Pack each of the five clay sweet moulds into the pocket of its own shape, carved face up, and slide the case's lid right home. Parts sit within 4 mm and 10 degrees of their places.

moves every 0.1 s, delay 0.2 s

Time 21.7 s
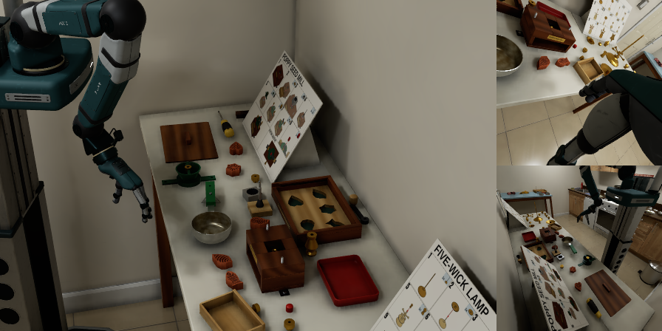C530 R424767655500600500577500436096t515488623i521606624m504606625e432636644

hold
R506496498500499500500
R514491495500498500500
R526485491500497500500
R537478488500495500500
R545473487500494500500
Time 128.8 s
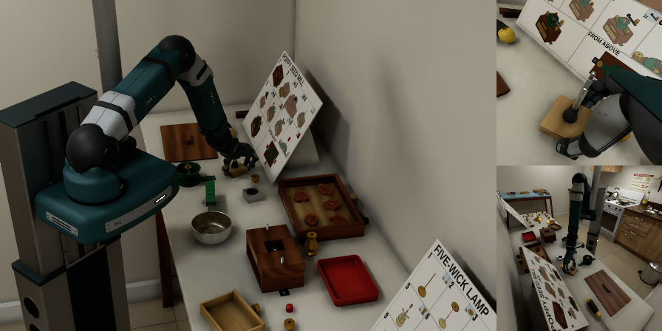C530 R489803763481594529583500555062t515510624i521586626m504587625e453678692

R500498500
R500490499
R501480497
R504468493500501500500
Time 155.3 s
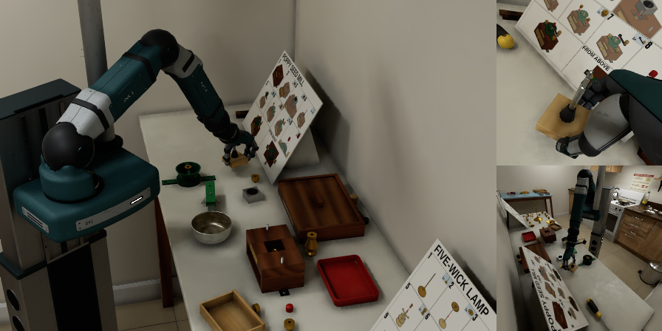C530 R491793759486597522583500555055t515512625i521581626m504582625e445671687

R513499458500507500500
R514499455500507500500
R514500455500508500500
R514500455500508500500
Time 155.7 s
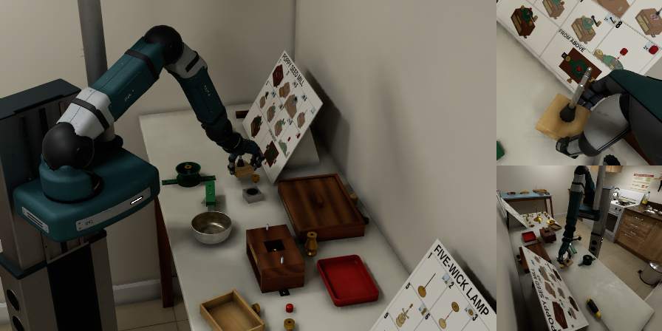C530 R495793746487596523588500548055t515512625i521581626m504582625e447668682

R514500455500508500500
R514500455500508500500
R512499459499508500500
R510500465499507501500
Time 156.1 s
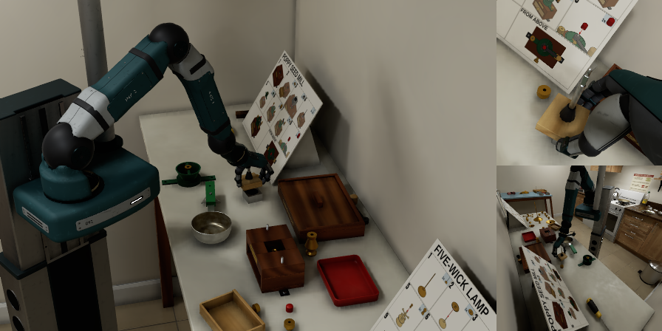C530 R501793727491596525593499538055t515512625i521581626m504582625e452664675

R508500473500505500500
R507501481500504500500
R505502486
R503503490500502500500
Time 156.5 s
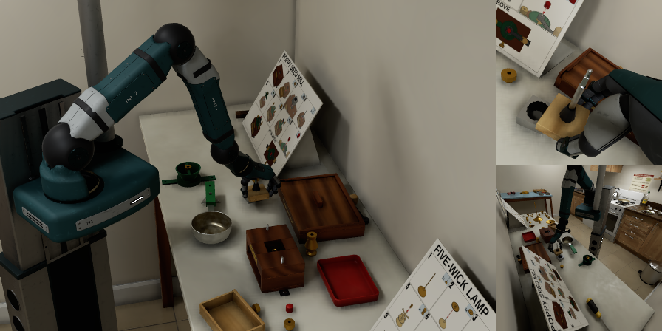C530 R505793712493596525596500528055t515512625i521581626m504582625e456661668

R502505492
R502507494500501500500
R502508496
R501509497
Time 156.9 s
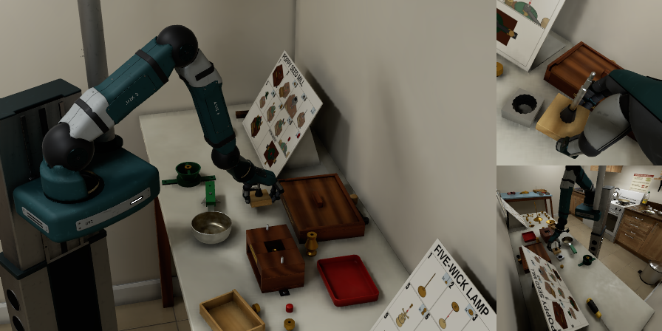C530 R507795707494596526597500525055t515512625i521581626m504582625e458662666

R500510498500500500500
R500511499
R499511500
R500509500
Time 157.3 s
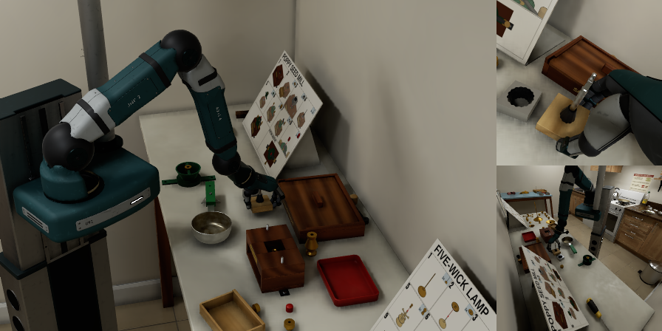C530 R507799706494597525597500524055t515512625i521581626m504582625e459665667

hold
hold
hold
R499500500t502512499i500492499m500496499
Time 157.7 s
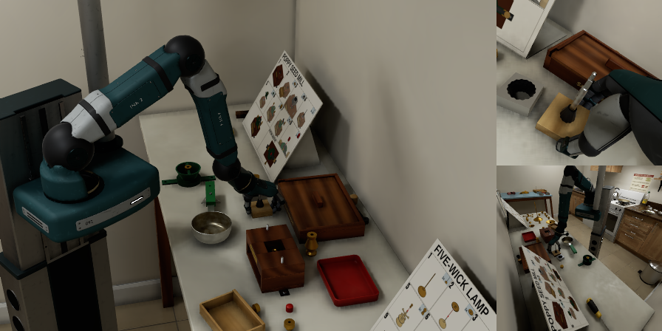C530 R507802706494597525597500524055t515512625i521581626m504582625e461669668

Rt501504500i500497500m500499500
R500500500t500499500i500501500m500501500
Rt499497500i500503500m500503500
Rt499495500i500505500m500505500
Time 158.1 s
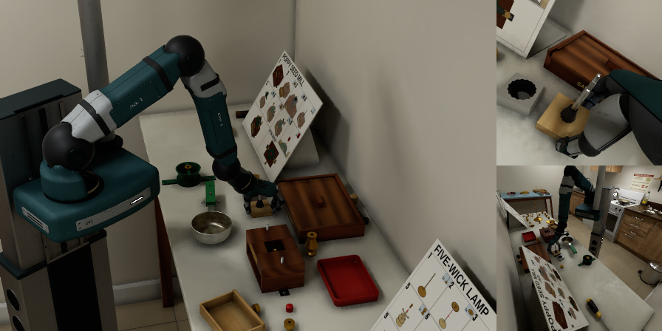C530 R507803706494597525597500524056t516511625i521582625m504582625e461669668

Rt500492500i500509500m500508500
Rt500494500i500506500m500506500
Rt500497500
R500498499
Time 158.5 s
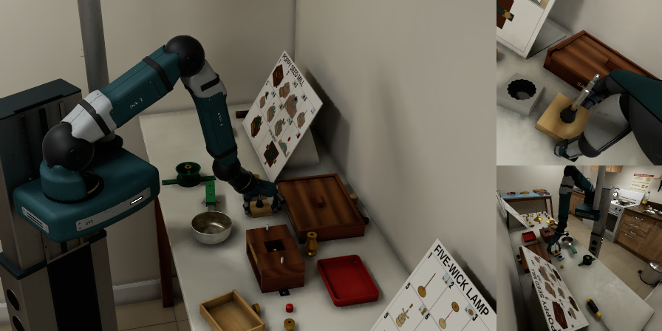C530 R507803706494597525597500524067t515506625i521587626m504587625e461669668

R500489497
R501478495500501500500
R502466489500502500500
R503459485500503500500
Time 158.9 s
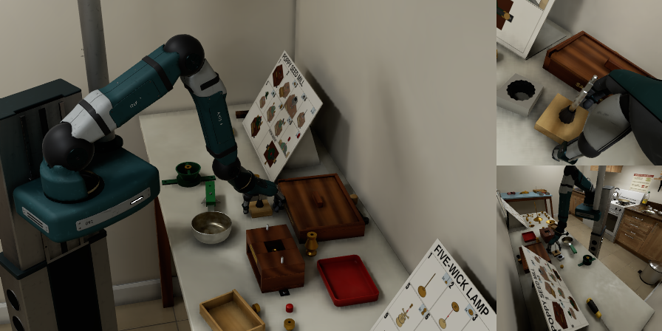C530 R507801706494597525597500524073t515502625i521590626m504591625e460667667

R502459484500503500500
R501463485500503500500
R497466485500503501500
R492467484
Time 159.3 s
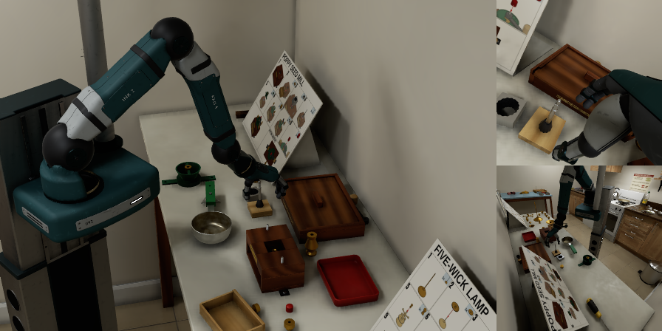C530 R509785700495596526598499520073t515502625i521590626m504591625e454654660

R486467483500502500500
R482468483
R483473486
R488480489
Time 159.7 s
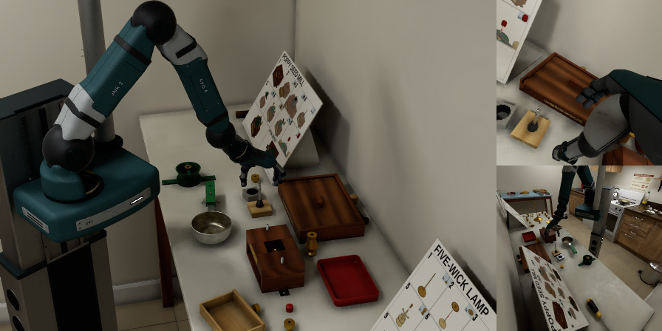C530 R505770694496596526599500517073t515502625i521590626m504591625e445641653

R494490494
R498497498500500501500
hold
hold
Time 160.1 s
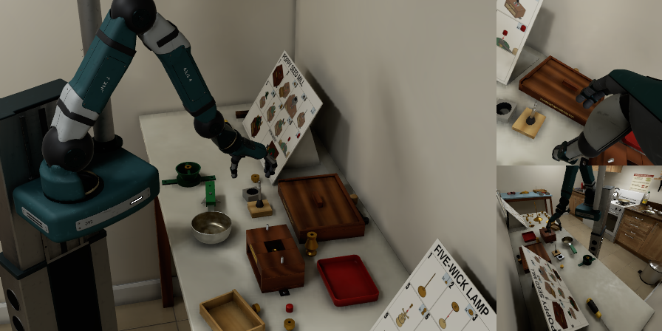C530 R500761689497597526599499516073t515502625i521590626m504591625e437634647

R500500500500500500500
hold
hold
hold
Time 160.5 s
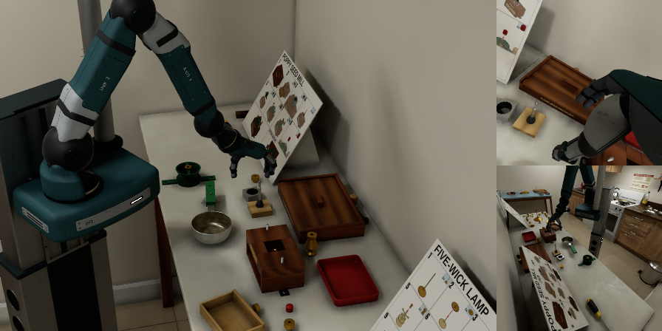C530 R500761689496597526599500516073t515502625i521590626m504591625e437634647

hold
hold
hold
hold
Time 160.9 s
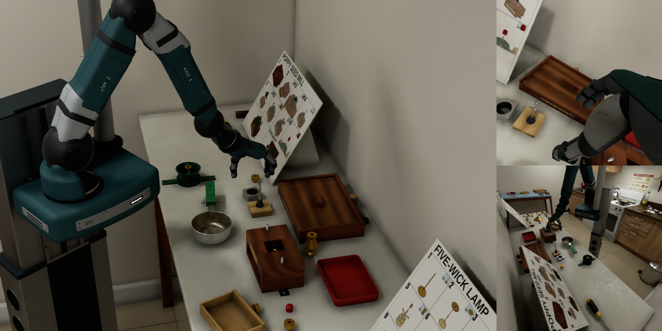C530 R500761689496597526599500516073t515502625i521590626m504591625e437634647

done
